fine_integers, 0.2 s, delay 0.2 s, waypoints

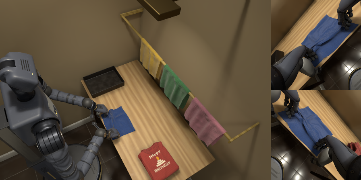R 391 -108 818, -10 -2 -99, 97 22 -10, 33, tips 15 23 124, 22 70 126, 4 71 126, -12 71 122, -28 73 109. L 404 84 818, -9 2 -100, -96 26 10, 33, tips 15 -23 124, 21 -71 126, 4 -71 126, -12 -71 122, -28 -73 109. Base. Camera 190 -693 2248, 33 49 -81, 86 -50 4
39058,-10804,81774,-19236,-24023,1220,3273,1505,2266,12414,2158,6987,12571,353,7091,12561,-1242,7139,12188,-2786,7344,10931,40431,8353,81788,18712,-24406,-1114,3287,1510,-2282,12412,2069,-7088,12591,359,-7052,12579,-1211,-7136,12160,-2784,-7347,10948,0,0,0

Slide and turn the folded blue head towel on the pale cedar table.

39022,-10815,81605,-19401,-24235,783,3031,1505,2467,12414,2132,6787,12552,471,6984,12455,-1242,6539,12188,-2786,6744,10931,40173,8357,81554,18889,-24637,-728,3222,1525,-2273,12411,2125,-6947,12572,334,-7014,12599,-1214,-7130,12163,-2770,-7416,10947,-20,0,0
